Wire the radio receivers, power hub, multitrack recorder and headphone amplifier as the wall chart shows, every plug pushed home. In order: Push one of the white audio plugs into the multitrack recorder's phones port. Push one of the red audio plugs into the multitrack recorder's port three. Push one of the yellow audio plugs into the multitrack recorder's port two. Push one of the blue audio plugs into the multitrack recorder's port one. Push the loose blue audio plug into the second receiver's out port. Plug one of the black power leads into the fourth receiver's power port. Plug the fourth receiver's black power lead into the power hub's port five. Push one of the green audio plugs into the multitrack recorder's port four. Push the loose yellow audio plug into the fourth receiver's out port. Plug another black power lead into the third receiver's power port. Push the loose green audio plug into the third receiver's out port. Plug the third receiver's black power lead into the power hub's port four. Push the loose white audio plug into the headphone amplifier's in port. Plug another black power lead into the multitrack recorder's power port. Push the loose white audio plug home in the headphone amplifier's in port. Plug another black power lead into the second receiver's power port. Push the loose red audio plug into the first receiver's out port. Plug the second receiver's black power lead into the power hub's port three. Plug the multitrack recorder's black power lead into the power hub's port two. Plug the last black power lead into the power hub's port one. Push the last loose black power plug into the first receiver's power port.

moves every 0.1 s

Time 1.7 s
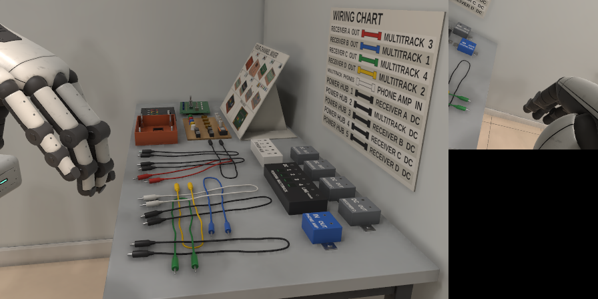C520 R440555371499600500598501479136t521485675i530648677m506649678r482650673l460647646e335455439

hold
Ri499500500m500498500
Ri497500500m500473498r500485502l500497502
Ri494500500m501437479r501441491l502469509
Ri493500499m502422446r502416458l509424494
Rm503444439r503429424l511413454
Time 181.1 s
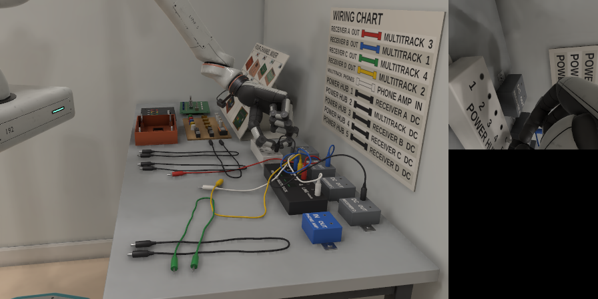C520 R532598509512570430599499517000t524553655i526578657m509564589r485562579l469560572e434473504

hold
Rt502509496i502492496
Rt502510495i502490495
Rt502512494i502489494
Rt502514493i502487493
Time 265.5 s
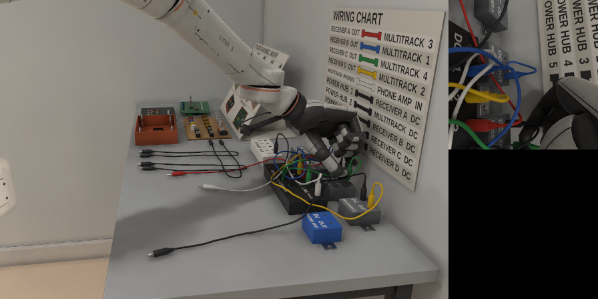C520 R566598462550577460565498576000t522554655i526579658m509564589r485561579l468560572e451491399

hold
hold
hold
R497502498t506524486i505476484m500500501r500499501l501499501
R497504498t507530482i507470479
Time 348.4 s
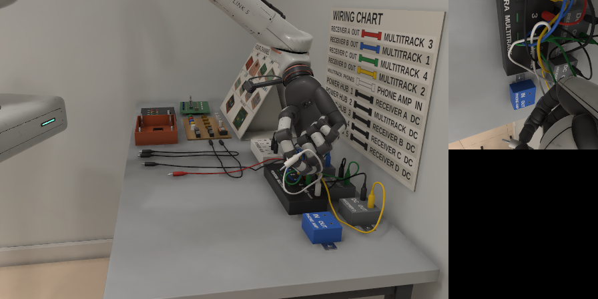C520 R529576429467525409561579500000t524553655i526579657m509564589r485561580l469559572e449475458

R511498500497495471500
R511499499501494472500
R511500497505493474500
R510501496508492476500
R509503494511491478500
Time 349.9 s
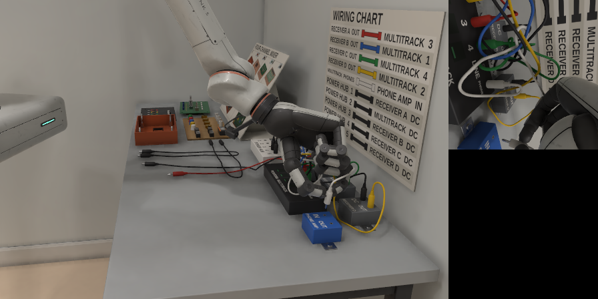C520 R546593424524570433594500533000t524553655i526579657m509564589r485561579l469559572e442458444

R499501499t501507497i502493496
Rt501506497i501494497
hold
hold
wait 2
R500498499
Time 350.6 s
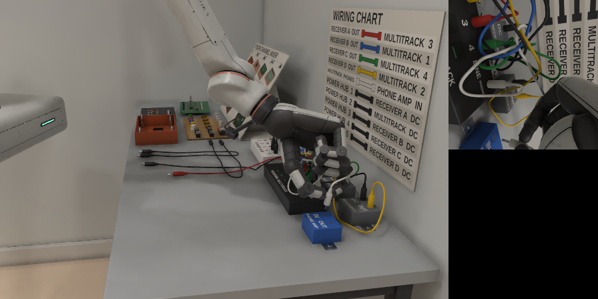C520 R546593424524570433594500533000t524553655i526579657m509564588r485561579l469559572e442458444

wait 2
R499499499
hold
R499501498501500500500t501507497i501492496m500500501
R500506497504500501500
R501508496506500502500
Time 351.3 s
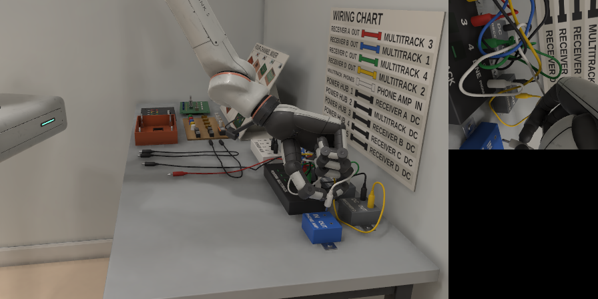C520 R546594424523572435594500534000t524553655i526579658m509564589r485561579l469559572e443458443

R501507497t501509496i502491495
R500504497t501510495i502490494
R497502498t501512494i502488493
Rt501508496i501492495m500500499
R499501499t501509496i502490495
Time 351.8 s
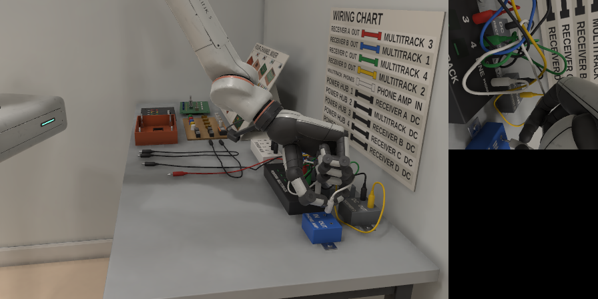C520 R546596423523575437594500533000t524553655i526579657m509564589r485561579l469559572e443459442

Ri502491495
R498501499
R497501500t502511495i502489494
R498501501t502512494i502488493m500500501
R498501503t502514493i502486492
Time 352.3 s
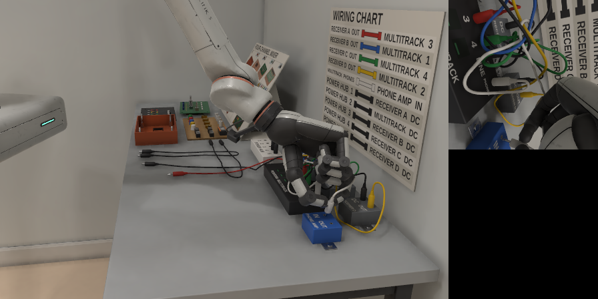C520 R546597423523575437594499533000t524553655i526579657m509564588r485561579l469559572e444459442

R498501504t503515492i503485491
R497501504499500500500t503516492i503484491
R496502504498500499500
R496502505497500499500
R497500506496500498500t503515493i503485492
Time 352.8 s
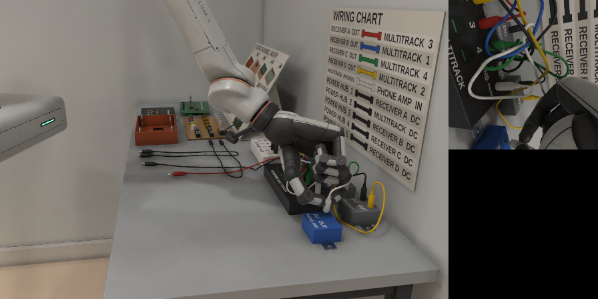C520 R546597425523573436594499533000t524553655i526579658m509564589r485561579l469559572e444460444

R496501506497500499500t503515492i503485491
R497502503t503516492i504484491
hold
Ri502483490
hold
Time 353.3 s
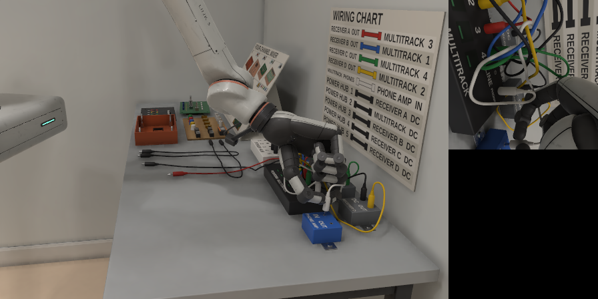C520 R546597427525570433594499534000t523555655i536578658m509564589r485561579l469559572e444461445

hold
hold
hold
Ri495485491
R496501497t503512494i494486492
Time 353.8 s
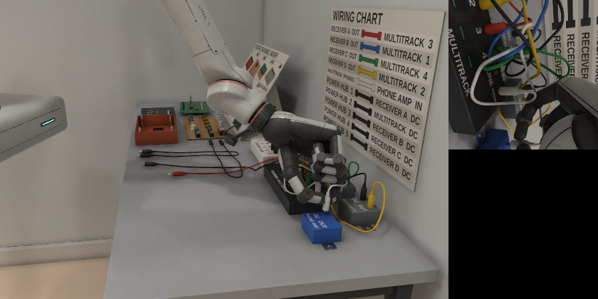C520 R545597427525571434594499533000t522555655i534579659m509564589r485561579l469559572e444461445

Rt504511494i495486492
R497501498
R499502499499500500500t504511494i502485491
R499504499t503511495i501486492
hold
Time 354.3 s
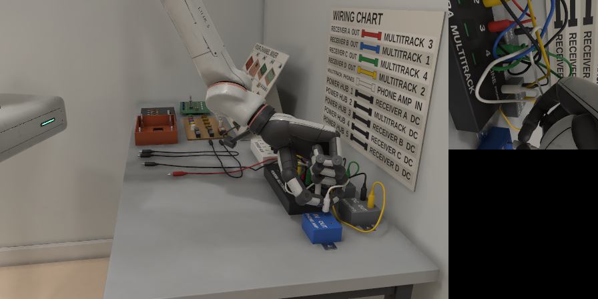C520 R545598426524570433594499533000t522554655i527580659m509564589r485561579l469559572e445462445

hold
Rt503511495
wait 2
R497502500t504518491i504480488m500500502r500500501l501500501
R497504501t506527484i506472480r500499502
R496507501t507531481i507469477m500500501r500500501
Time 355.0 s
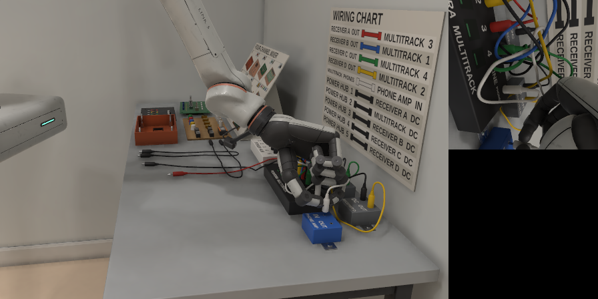C520 R545599426525570433594499533000t522554655i527580659m509564591r486561580l469559573e445462446

R496510500m500500499r500500499
R495510499l500500499
R494511498i507468477r500501499
R494512499m500500499
R495510500
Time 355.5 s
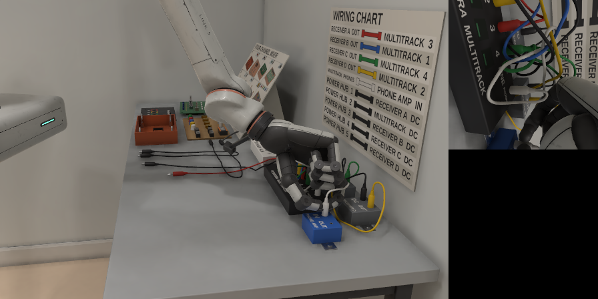C520 R545601426525570433594498533000t522555655i525580659m509564590r486561580l468559572e446464446

hold
R494510499
hold
R495509499
R496505499
R498501499
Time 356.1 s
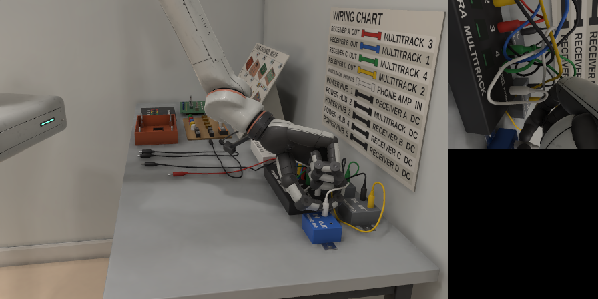C520 R545601426525570433594498533000t522555655i525580659m509564589r486561580l468559572e446464446

R498498499
R499496499
R499495500
hold
hold
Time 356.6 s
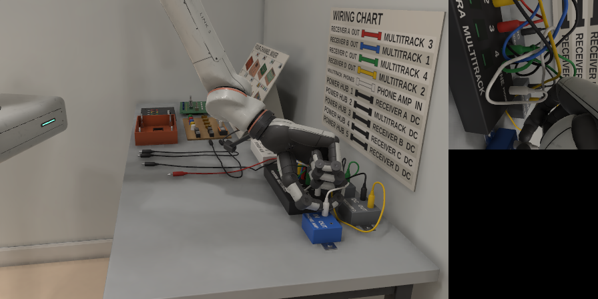C520 R545601426524570433594499533000t522555655i526580660m509564589r486561580l468559572e445463446

R498502499i508467475
R497507499
R497508499
Ri507467476
R498505499t506522487i506475483m500500503r500499502l501499502
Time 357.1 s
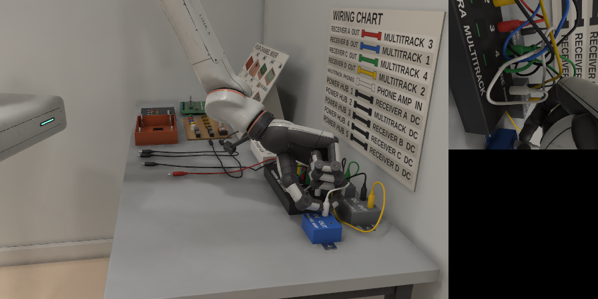C520 R545601426525570433594498533000t522555655i525580659m509564589r486561580l468559572e446464446

R499503499t504506495i502491492m500499508r500495505l501498505
Rt503495500i500504497m500498515r500497512l502496509
R498502501t503493500i500506497r500498510l501498509
R496497508t502493501i499506499m500500509r500500507
R494490514i499504500m499501506r500500503l500500503
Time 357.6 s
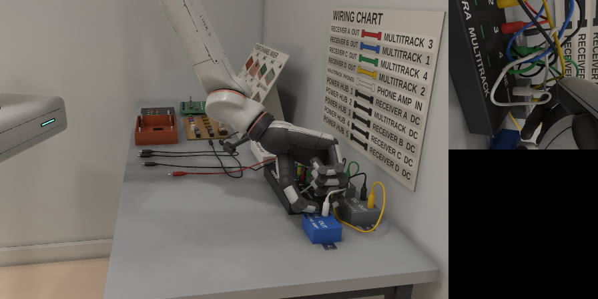C520 R544602428524570433594499533003t525549655i525585656m509561604r486557592l470556583e446464447

R491488514t500499500r500500502l500500502
R488488510m499501503
R480487504
R471487498m500501501l501500500
R466486493i500499500m500500499
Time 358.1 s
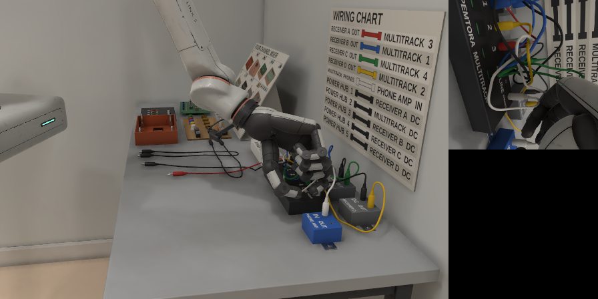C520 R537596432525570433594499534005t525548655i525587656m508562608r486557594l469556585e440456449

R467488492m500500498
R474490492i500498500
R481494494m500500499
R490496496
Ri500499500
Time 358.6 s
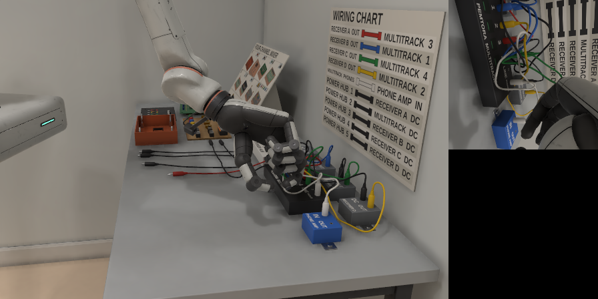C520 R523591429525570433594499534005t525548655i525586657m509562606r486557594l470556584e434449447

R499499499
hold
hold
hold
R496495499
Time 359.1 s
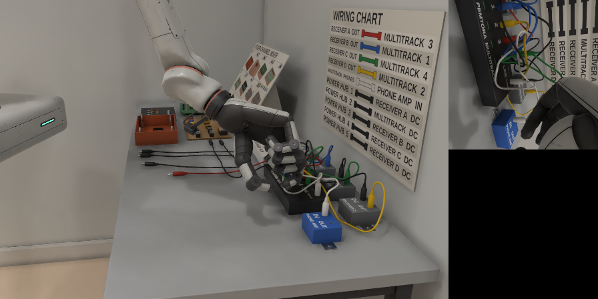C520 R523591429524570433594500533004t525548655i525586657m509561606r486557594l470556584e434449448

R492489498
R485479497
R481469499
R481463510
R484465525
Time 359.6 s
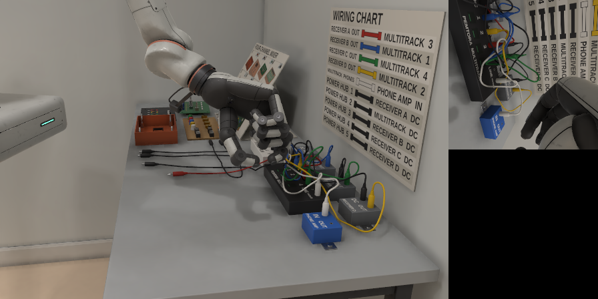C520 R515577432525570433594498534004t525548655i525586657m509561606r486557594l470556584e423438447

R485477543i501499500
R484491555
R483498562
R484500562i499500500
R484500559
